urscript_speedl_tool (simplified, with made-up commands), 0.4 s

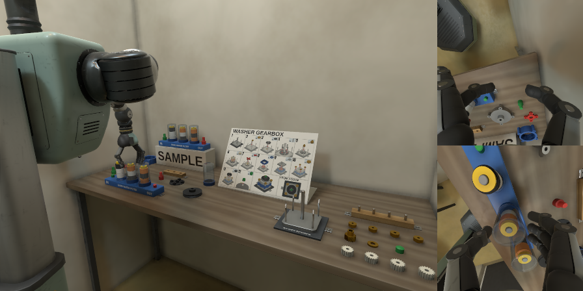R -434 340 1170, 2 100 2, 75 -3 66, 62, tips 0 -41 145, 23 39 147, 0 39 147, -23 40 146. L -747 303 1222, 0 100 0, -61 0 79, 48, tips 0 34 129, 23 -101 131, 0 -32 131, -23 -100 131. Base. Camera 1291, -1 22 97, 100 3 0

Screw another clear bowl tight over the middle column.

right: speedl(in_tool([-0.001, 0.002, 0.000, 0.00, 0.00, 0.05]), a=5)
right: rq_move(165)
right: set_thumb([0.000, 0.027, 0.000])
right: set_index([0.000, -0.022, 0.000])
right: set_middle([0.000, -0.020, 0.001])
right: set_ring([0.000, -0.025, 0.000])
left: speedl(in_tool([-0.001, 0.000, 0.000, 0.00, 0.00, 0.00]), a=5)
left: rq_move(157)
left: set_thumb([0.000, 0.000, 0.000])
left: set_index([0.000, 0.000, 0.000])
left: set_middle([0.000, 0.000, 0.000])
left: set_ring([0.000, 0.000, 0.000])
set_base([0.000, 0.000, 0.000])
